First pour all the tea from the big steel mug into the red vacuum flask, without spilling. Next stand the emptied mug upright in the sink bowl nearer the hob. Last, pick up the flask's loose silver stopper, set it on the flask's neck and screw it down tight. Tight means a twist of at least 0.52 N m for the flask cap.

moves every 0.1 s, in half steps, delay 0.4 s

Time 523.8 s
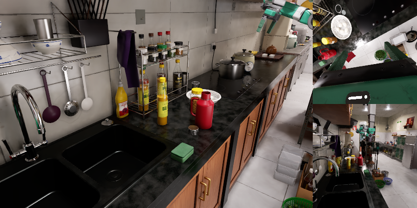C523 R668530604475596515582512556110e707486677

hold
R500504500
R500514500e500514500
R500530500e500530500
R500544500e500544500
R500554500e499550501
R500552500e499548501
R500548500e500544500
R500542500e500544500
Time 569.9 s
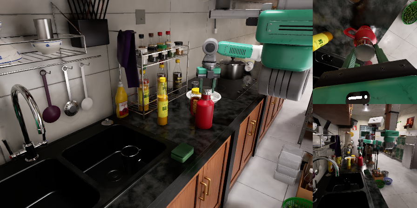C523 R563596509499600500600501503052e643548476

R500512500
R500512500
R500512500
R500512500
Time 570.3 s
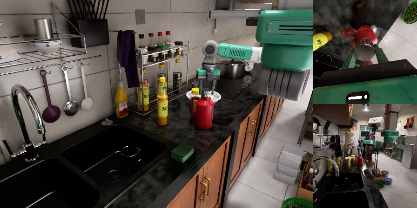C523 R562599509499600500600501503052e643549476

R500500500
hold
hold
hold
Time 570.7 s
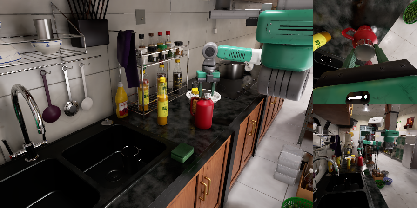C523 R562601509500600500600500503052e642550477

hold
hold
R500502500500506500500
R500506500500526500500
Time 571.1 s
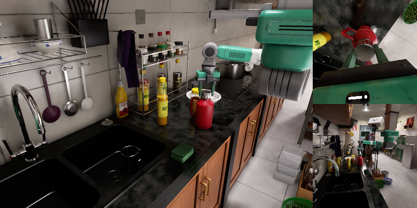C523 R563601509500600500600500503052e643550476

R500512497500552500500
R502518496501584501500
R500524494500606500500
R502528493499620501500
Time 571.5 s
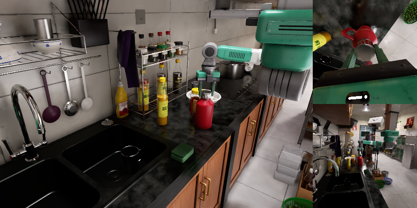C523 R563601509500600500600500501052e642550477

R502530493499622501500
R502532493499622501500
R502532493500622500500
R502532493500624500500
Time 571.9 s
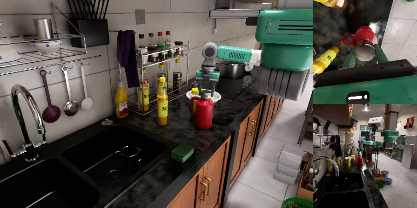C523 R562601509500600501584500446052e642553476

R502532493499624501500
R502532493499622501500
R503532492500622500500
R503532492499622499500
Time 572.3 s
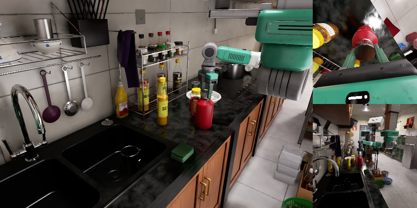C523 R562601509500600501517501402052e642557476

R503532492497622500500
R503532492497622500500
R503532492497622500500
R503534492497624500500
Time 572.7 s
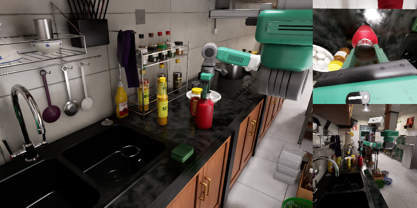C523 R562602510500600501440501420052e641561476

R503534492499624501500
R503534492499624501500
R503534492497618500500
R502532490497604500500
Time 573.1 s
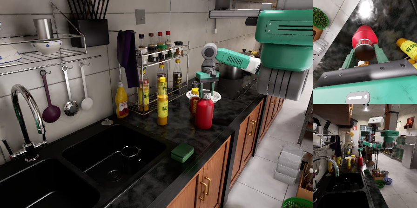C523 R563602510500600501401500489052e639567476

R502534490499586501500
R502534490499566501500
R502532490499550501500
R502532490499538501500
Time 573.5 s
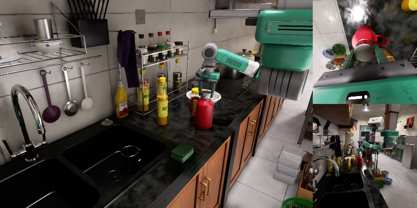C523 R563602510500600500423500564052e637573475

R502534490497530500500
R503534492497524500500
R503534492500522500500
R502534490500520500500
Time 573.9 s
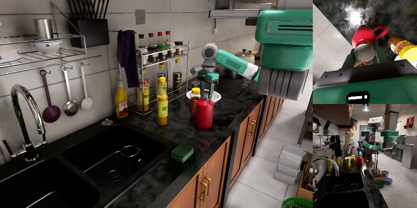C523 R563602510500600500456500590052e635577475

R502534493497518500500
R500534492497516500500
R500534492500514500500
hold
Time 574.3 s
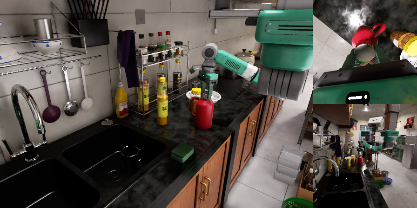C523 R563602510500600500470500595052e635578474

hold
R500502494500500500540
R502508493500502500540e503496500
R500512494500506500540e509492497
